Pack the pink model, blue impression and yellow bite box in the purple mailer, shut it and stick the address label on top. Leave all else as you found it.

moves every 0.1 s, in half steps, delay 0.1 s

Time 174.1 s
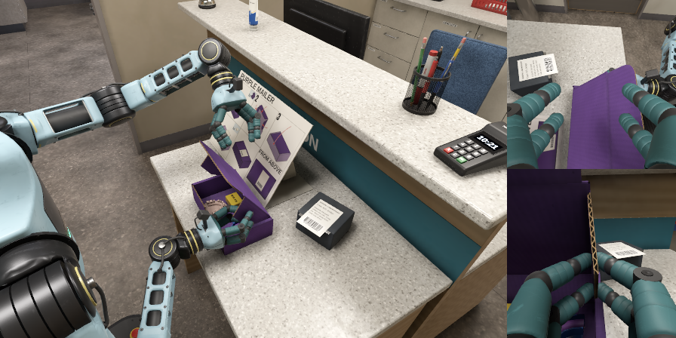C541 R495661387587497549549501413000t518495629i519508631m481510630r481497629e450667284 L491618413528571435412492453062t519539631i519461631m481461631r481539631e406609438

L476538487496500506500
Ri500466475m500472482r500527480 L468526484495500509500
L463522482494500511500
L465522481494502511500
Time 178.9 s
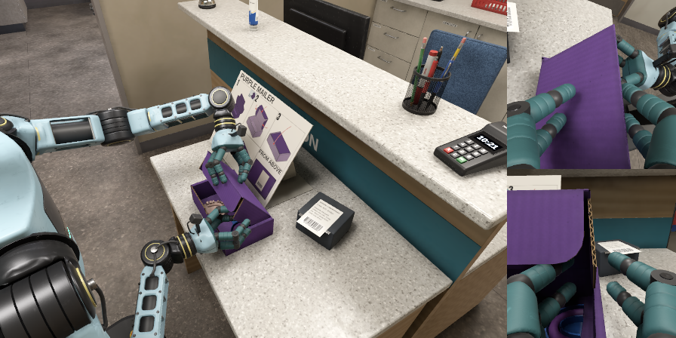C541 R488661382587497549549500413033t518475631i519525631m481525631r481475631e446666278 L485647410514566426418466454048t519537631i519473630m481464631r481543631e404623435

R473474409456482485500e536442387 Li500493501m500501500
R521480431442476479500e572428398 Lt500497500i500497500m500502500r500497500
R551494463433472474500 Lt500494500i500504500m500507500r500490501
R568510495431470470500 L496506502503500497500t500490499i500510498m500513499r500484500
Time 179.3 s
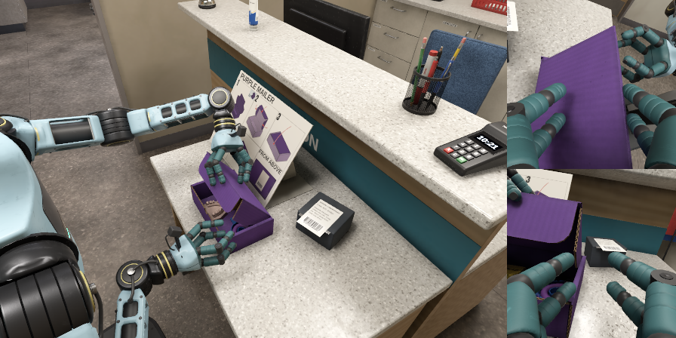C541 R486658369580505560558468425033t518475631i519525631m481525631r481475631e455655261 L485647410513566426418466454056t518539631i519466631m481463631r481547631e404623435

R576516511431470470500 L493510499507500490500t500489499i500511498m500514498r500483500
R581520518431472470500 L487516495509500482500t500490499i500507499r500486500e464522523
R584520520431472470500 L481520491512498479500t500494500i500500501m500509499r500495500
R589518521431472470500 L478524490513498476500t500497500i500494501m500506500r500502500
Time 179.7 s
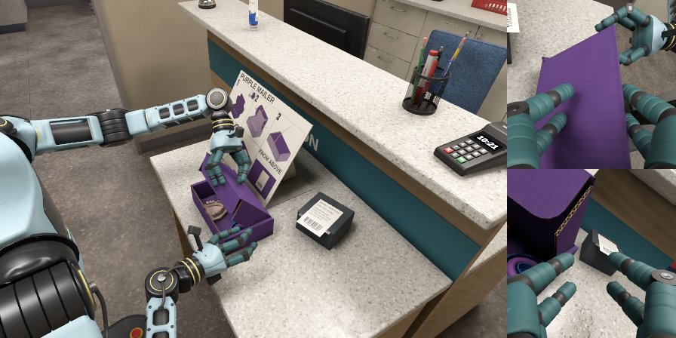C541 R497661371572515568560436452033t518475631i519525631m481525631r481475631e469645258 L484648409518568429416474453044t519536631i519476629m481465631r481539631e399626438

R594516523431472470500e576438516 L478526490514500474500t500499500i500492501m500503500r500505500
R597514524431472470500 L478526490514500474500t500499500i500492501m500502500r500504500
R601512524431472470500 L481526491513500476500t500499500i500493501m500501500r500502500
R599510523434472471500 L486520493510500480500t500496500i500497500r500497500
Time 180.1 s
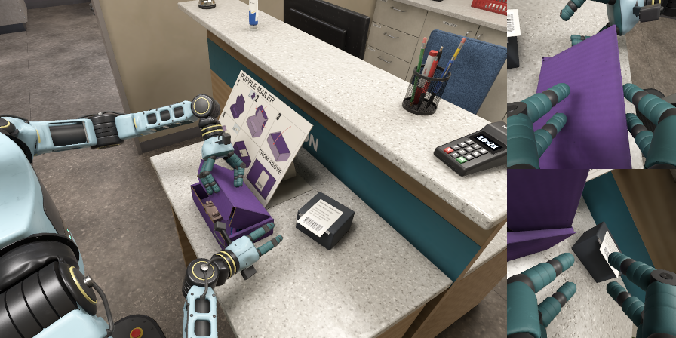C541 R513665375564531570550414492033t518475631i519525631m481525631r481475631e481636262 L481652407529571435413491451054t519538631i519468631m481464631r481546631e389632442

R593508521439474473500 L489516496509500485500t500493500i500504499m500507500r500491500
R576506518451480479500 Lt500490499i500510498m500512499r500485500
R554504512462484485500 Lt500490499i500510499m500514499r500484500
R530502508 Lt500493499i500505499m500512499r500489500
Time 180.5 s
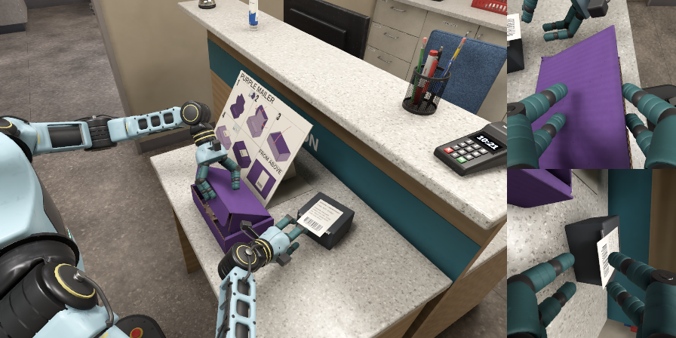C541 R529667379561544566535410528033t518475631i519525631m481525631r481475631e488631268 L479654406535571439413501451049t519536631i519471630m481463631r481543631e386634443

Lt500496500i500498500m500508499r500497500
Lt500499500i500494501m500506500r500502500
Li500492501m500504500r500503500
Lt499500500i500493501m500502500r500503500
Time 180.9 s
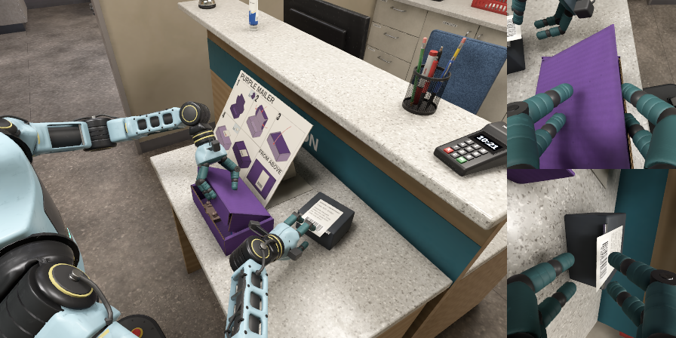C541 R531667380560547565532412535033t518475631i519525631m481525631r481475631e488630269 L479654406535571439413501451049t519536631i519471630m481463631r481543631e386634443

Lt499500500i500494501m500501500
Lt500498500i500498500m500503500r500497500
Lt500494500i500505500m500508500r500490500
Lt500491500i500509499m500512499r500486500
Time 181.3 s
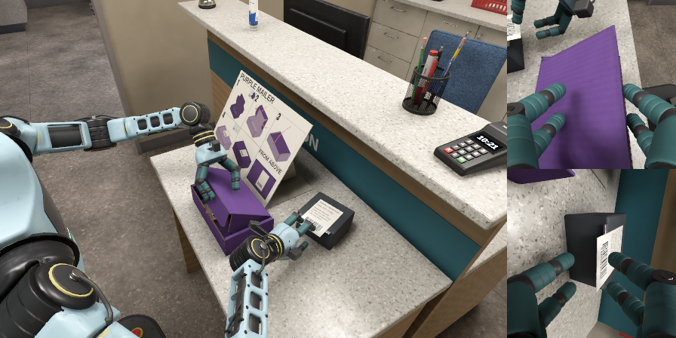C541 R531667380560547565532412535033t518475631i519525631m481525631r481475631e488630269 L479654406535571439413501451057t519538631i519466631m481463631r481547631e386634443

L500504500t500489499i500511498m500514498r500483499
L497508499502500495500t500492499i500507499r500487500
L495514498505498491500t500495499i500499500m500510499r500495500
L492520497509498485500t500498500i500494501m500507500r500501500
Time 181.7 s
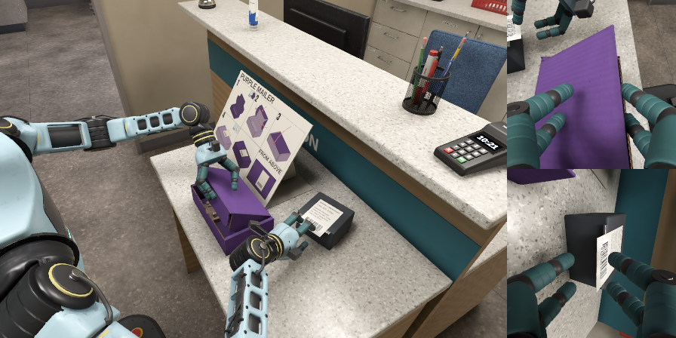C541 R531667380560547565532412535033t518475631i519525631m481525631r481475631e488630269 L479654406536571439413503452043t519535631i519476630m481463631r481539631e384634443

L489524496510498480500t499500500i500492501m500505500r500504500
L487528495511500477500t500500501i500492501m500503500r500504500
L489528494512500479500t500500501i500494500m500502500
L492522497509500482500t500499500i500495500m500501500
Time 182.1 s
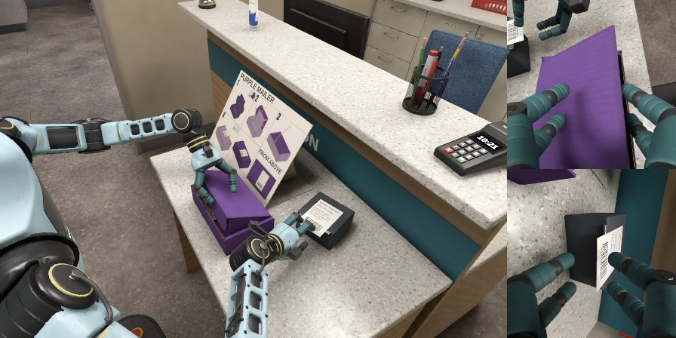C541 R531667380560547565532412535033t518475631i519525631m481525631r481475631e488630269 L477658405545570444414517452054t519538631i519468631m481463631r481546631e378638443

L495516498508500488500t500495500i500502500m500507500r500492501
Lt500491499i500509499m500513499r500485500
L498506501503500497500t500488498i500515497m500519497r500480499
Lt500491498i500511498r500483499
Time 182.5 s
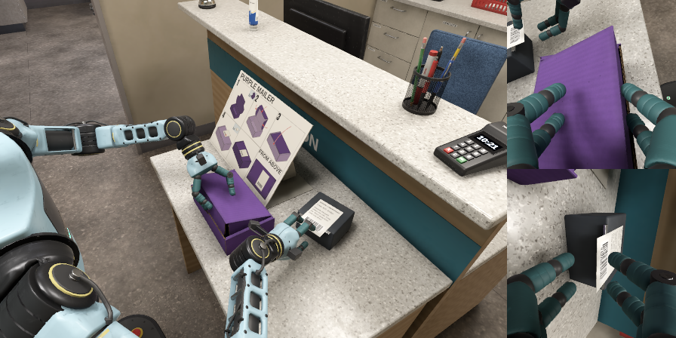C541 R531667380560547565532412535033t518475631i519525631m481525631r481475631e488630269 L476660405550569447415525453050t519536631i519470630m481462631r481544631e375639444

Lt500495499i500503500m500513499r500492500
Lt500498500i500494501m500509499r500501500
Rt500501500i500499500m500498500r500502500 Lt500501500i500491502m500506500r500504500
R505500506t500505500i500495500m500494500r500506500 L498502501497500503500t500499500i500497500m500503500r500501500
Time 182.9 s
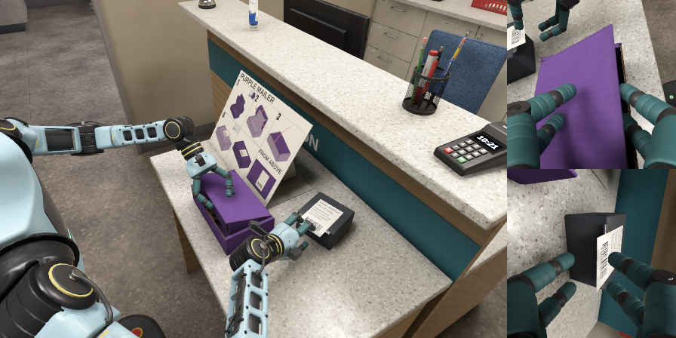C541 R531667380560547565532412535033t518475631i519525631m481525631r481475631e488630269 L477660405550569448416526453044t519534631i519474630m481462631r481540631e375639444

R516502515499502498500 L497502499496498506500t500499500i500504499m500499500r500497500
R523502522t500505500i500495500m500494500r500506500 L496502500493498510500t500501500i500504499m500498500r500497500
R525500526t500505500i500495500m500494500r500506500 L493502499492498512500t500503500i500500499m500497500r500499500
R519498522t500505500i500495500m500494500r500506500 L493500499491498513500t500511500i500483501m500491500r500507500
